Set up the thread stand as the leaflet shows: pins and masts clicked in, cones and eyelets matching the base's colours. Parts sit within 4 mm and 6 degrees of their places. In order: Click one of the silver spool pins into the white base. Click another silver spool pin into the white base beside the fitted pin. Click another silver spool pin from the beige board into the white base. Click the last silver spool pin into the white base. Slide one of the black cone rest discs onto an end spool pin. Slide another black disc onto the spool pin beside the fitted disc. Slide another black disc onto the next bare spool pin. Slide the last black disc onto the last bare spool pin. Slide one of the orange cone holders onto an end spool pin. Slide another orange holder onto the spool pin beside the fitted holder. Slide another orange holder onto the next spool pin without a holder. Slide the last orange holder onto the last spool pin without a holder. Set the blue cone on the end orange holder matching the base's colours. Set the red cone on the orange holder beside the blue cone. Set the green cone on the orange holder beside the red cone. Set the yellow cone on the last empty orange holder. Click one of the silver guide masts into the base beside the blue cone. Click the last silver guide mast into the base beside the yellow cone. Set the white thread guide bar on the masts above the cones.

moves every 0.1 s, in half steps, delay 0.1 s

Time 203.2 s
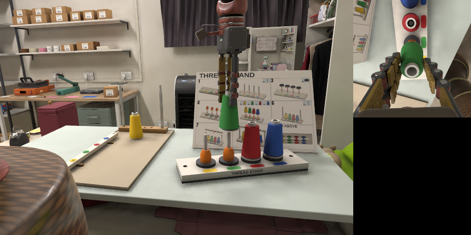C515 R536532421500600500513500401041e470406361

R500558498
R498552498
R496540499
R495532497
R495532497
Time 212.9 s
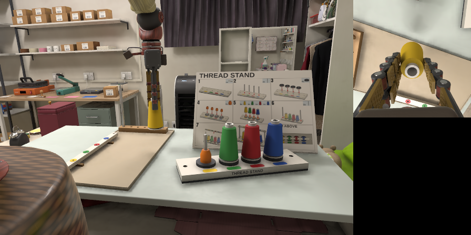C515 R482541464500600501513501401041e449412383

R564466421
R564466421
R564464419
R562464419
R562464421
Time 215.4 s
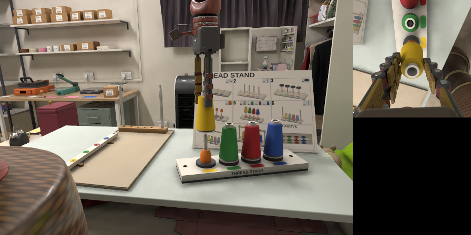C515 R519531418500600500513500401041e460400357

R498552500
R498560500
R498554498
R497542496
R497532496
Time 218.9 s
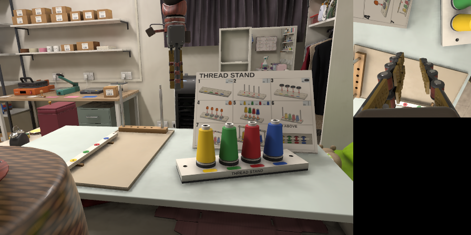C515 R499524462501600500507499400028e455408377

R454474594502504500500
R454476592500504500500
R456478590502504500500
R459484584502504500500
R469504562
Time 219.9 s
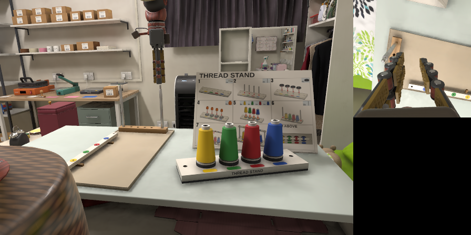C515 R484524496500600500502500400028e450425400

hold
hold
hold
hold
hold
R501496494
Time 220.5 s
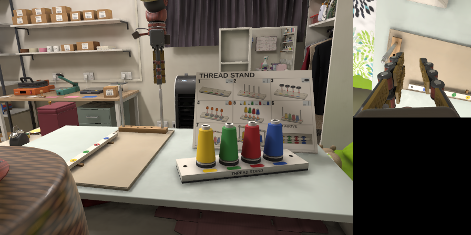C515 R484524496500600500502500400028e450425400

hold
hold
hold
R499492516
R499488535
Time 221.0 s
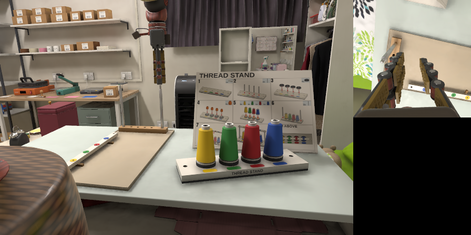C515 R484524496500600500502500400028e450424400

R498488553
R498492561
R498510549
R499530529
R498550511
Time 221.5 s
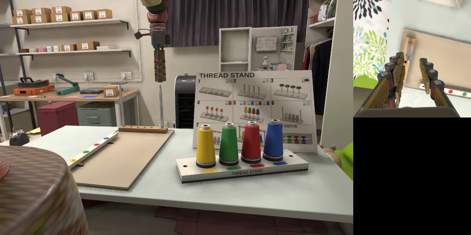C515 R484525510500600499502499400028e451437410

R498562500
R499570496
R499572496
R499574496
R500568498
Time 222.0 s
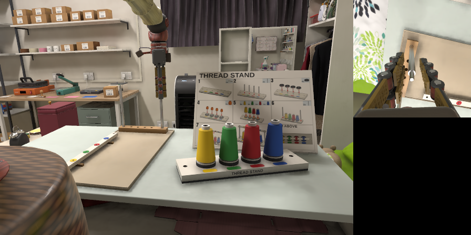C515 R484543511500600500502500400028e452446413

R499552496
R499534496
R499512496
R499500496
hold
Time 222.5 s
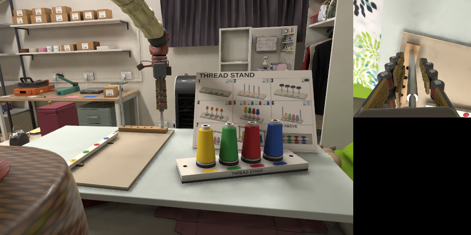C515 R484554511500600500502500400028e453452415

R500496498500502500472
R500498498
hold
hold
hold
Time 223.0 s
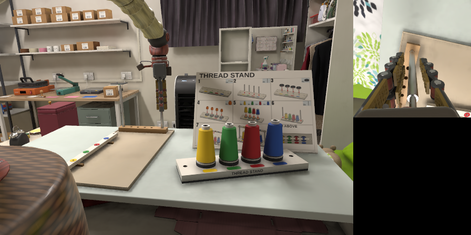C515 R484554511500600500501500400028e453452415

hold
hold
hold
hold
hold
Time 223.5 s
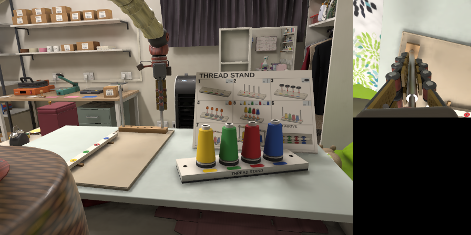C515 R484554511500600500501500400010e453452415

hold
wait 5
R499476496
R499452496
R501420494
R502402488
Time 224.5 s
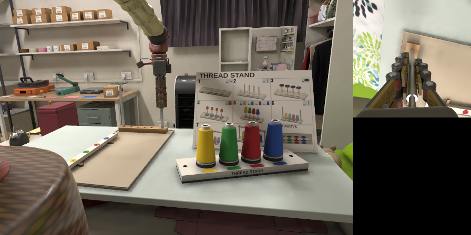C515 R484550511500600500501500400010e452449414

R510394474
R517400457
R527422431500498502500
R537444413
R547468403498498500500
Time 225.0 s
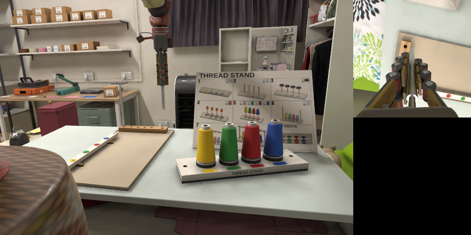C515 R487526502500600501502501400010e453431404

R558482406498496500500
R567492412
R576490419498498500500
R581488424498498498500
R586488427500496498500
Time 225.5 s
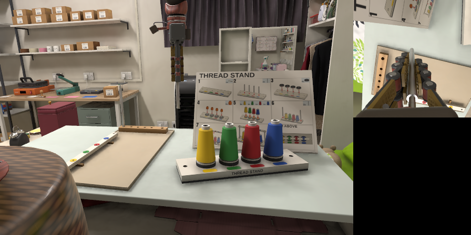C515 R504521478499600501504501400010e458417389

R588488431
R589488435498496500500
R591488439
R592490441500496498500
R592490443
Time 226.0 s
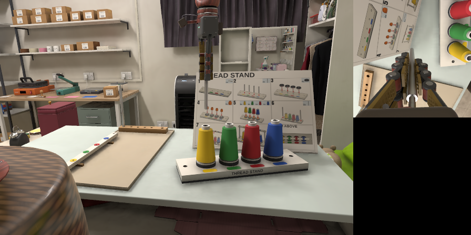C515 R528519460499600500507500400010e469415380

R592486445500496498500
R592486445
R594490444500498498500
R595490446500498498500
R595490446500496498500
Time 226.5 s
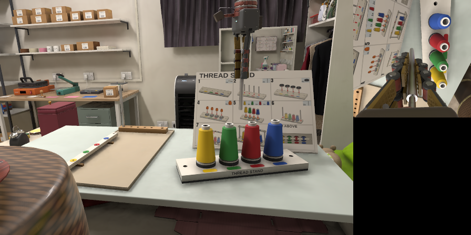C515 R554517445499600500510500401010e481419374

R592496445
R590508445500498498500
R579534453500498500500
R567562461
R544586473500498498500
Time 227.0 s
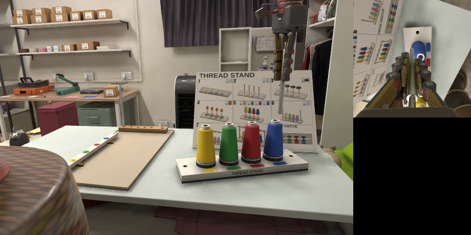C515 R579519431499600500513500401010e496429370

R522596484
R505588493
R495572497
R494544499
R494526499
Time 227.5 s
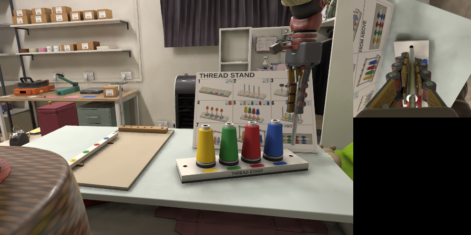C515 R587543427500600500514500401010e503441371

hold
R496500499
hold
hold
R498496498
hold
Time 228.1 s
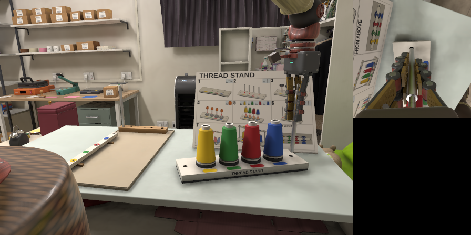C515 R586547427500600500514500401010e503443372

R496494499
hold
hold
R496496499
hold
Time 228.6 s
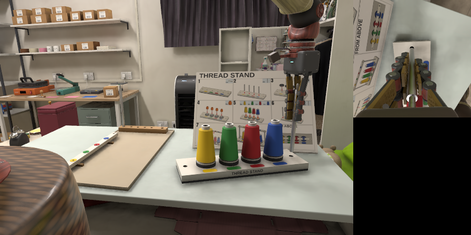C515 R586547428500600500514500401010e503442372

R498498498
R498500498
R498504498
R498506498
R497508496
R497508496
